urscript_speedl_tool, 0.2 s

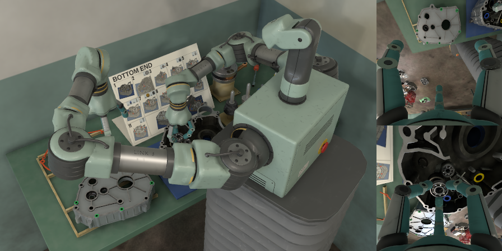R -31 1164 1125, 0 100 0, 45 0 -89, 33, tips 0 -24 147, 20 12 146, -23 13 146. L -243 894 891, 0 100 0, 65 0 76, 142, tips 0 82 147, 71 -41 147, -71 -41 147. Base. Camera 1295, 0 70 71, 100 0 0

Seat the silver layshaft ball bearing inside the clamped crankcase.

speedl(in_tool([-0.009, 0.000, 0.044, 0.00, 0.02, -0.02]), a=5) # right
rq_move(222) # right
set_thumb([0.000, 0.000, 0.000]) # right
set_index([0.000, 0.000, 0.000]) # right
set_middle([0.000, 0.000, 0.000]) # right
speedl(in_tool([0.000, 0.000, 0.000, 0.00, 0.00, 0.00]), a=5) # left
rq_move(0) # left
set_thumb([0.000, 0.000, 0.000]) # left
set_index([0.000, 0.000, 0.000]) # left
set_middle([0.000, 0.000, 0.000]) # left
set_base([0.000, 0.000, 0.00])
